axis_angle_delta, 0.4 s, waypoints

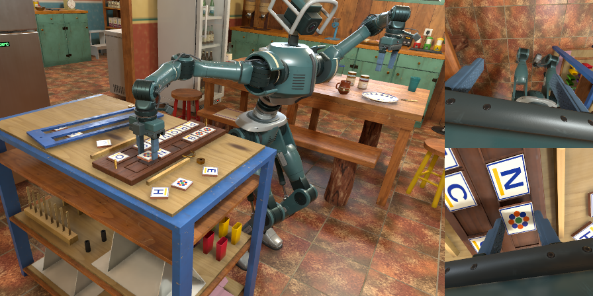R 67 -752 64, 1 0 -100, 97 26 1, 49. L 349 228 310, 0 0 -100, 0 -100 0, 110. Base. Camera 911 -1235 557, -65 63 -43, 67 74 7

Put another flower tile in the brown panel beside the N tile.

right position: -0.1 0.2 -0.3; rotation: -0.37 0.93 0.00 0.5; gripper: 4.0
left position: 0.0 0.0 0.0
base: 0.0 0.0 0.0
